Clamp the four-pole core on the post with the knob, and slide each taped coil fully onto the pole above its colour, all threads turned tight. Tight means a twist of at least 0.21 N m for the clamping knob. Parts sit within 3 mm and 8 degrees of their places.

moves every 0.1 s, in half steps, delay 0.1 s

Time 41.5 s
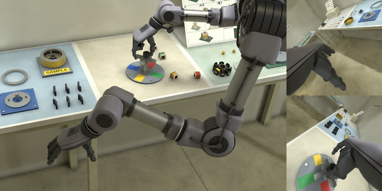C538 R512758643501600500405501467041t516504624i523576625m505543574r489540566l473538560e613700638 L461737471500600500599500487096t515512623i526395624m505394625r484394622l460398603e563709467

R471498492499486502500t502514500
R471498501499486502500t499515500
R476498511500486500500t498512500
R485498520502484501500t494509500
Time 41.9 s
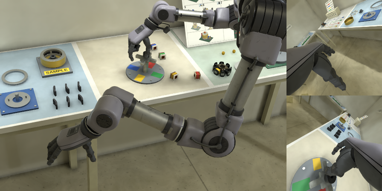C538 R507758641500600499409500459028t524517624i523576625m505543574r489540566l473538560e608702637 L461737470500600500599500487096t515512623i526395624m505394625r484394622l460398603e563709467

R497498523500484500500t494503500
R509500519500486500500t492498500
R518502519500486500500t492495500
R525502513500486500500t494491501
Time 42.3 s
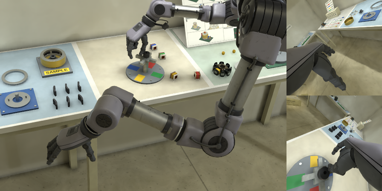C538 R506757645500600500414500449018t516527623i523576625m505543574r489540566l473538560e604700641 L460737471500600500599500487096t515512623i526395624m505394625r484394622l460398603e563709467

R530504506500486500500t496488501
R532504496501486498500t500485502
R529504488499488497500t503486501
R521504487498492499500t506490501
